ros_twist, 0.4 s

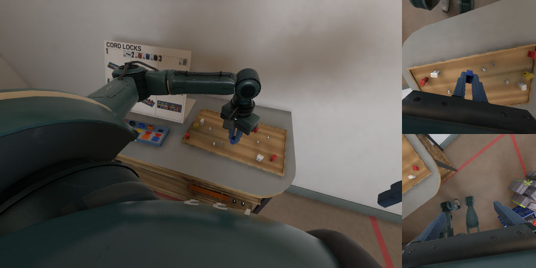R 343 -177 1032, 0 0 -100, 0 -100 0, 110. L 444 190 859, 0 0 -100, 13 99 0, 14. Base. Head 40 48. Camera 90 50 1280, 52 43 -74, 64 -77 0

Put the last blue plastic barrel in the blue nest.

right_twist: {linear: {x: 0.000, y: 0.000, z: 0.000}, angular: {x: 0.00, y: 0.00, z: 0.00}}
right_gripper: {position: 0.110}
left_twist: {linear: {x: -0.083, y: 0.218, z: 0.001}, angular: {x: -0.01, y: 0.00, z: -0.79}}
left_gripper: {position: 0.000}
cmd_vel: {linear: {x: 0.000, y: 0.000}, angular: {z: 0.000}}
head: {pan: 0.00, tilt: 0.00}
